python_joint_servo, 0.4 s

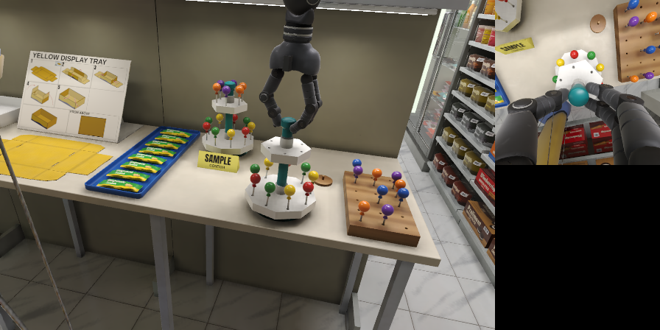R joints 65 110 -88 129 -68 -7 -124, 306 -675 208, 0 0 -100, -63 -78 0, 26, tips 0 -25 176, 15 23 178, -15 23 178. Torso joints 888. Base. Camera -384 -432 464, 87 -19 -46, -19 -98 5
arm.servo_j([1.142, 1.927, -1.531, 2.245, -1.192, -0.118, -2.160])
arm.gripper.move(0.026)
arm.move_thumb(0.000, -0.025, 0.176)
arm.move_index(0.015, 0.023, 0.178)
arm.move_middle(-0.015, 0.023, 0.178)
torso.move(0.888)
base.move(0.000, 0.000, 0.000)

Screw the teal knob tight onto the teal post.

arm.servo_j([1.176, 1.924, -1.559, 2.235, -1.199, -0.119, -1.395])
arm.gripper.move(0.011)
arm.move_thumb(0.000, -0.013, 0.172)
arm.move_index(0.015, 0.013, 0.175)
arm.move_middle(-0.015, 0.013, 0.175)
torso.move(0.890)
